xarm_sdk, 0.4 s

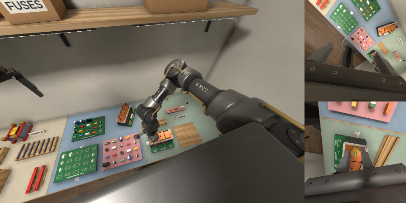R 339 -95 101, 0 0 -100, 95 31 0, 28. L 420 290 559, 0 0 -100, 50 -87 0, 110. Base. Head -20 52. Camera 121 -26 795, 58 -21 -79, -34 -94 0
right.set_servo_cartesian([338.7, -95.4, 100.9, 179.9, 0.2, 108.3])
right.set_gripper_position(215)
left.set_servo_cartesian([420.5, 290.2, 558.6, -180.0, 0.1, 29.9])
left.set_gripper_position(850)
base.move(0.0, 0.0, 0.0)
head.move(-20.1, 52.0)

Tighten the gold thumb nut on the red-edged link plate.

right.set_servo_cartesian([338.9, -95.1, 101.4, 179.9, 0.2, 160.3])
left.set_servo_cartesian([420.5, 290.6, 558.4, -180.0, 0.1, 29.9])
base.move(0.1, 0.0, 0.0)
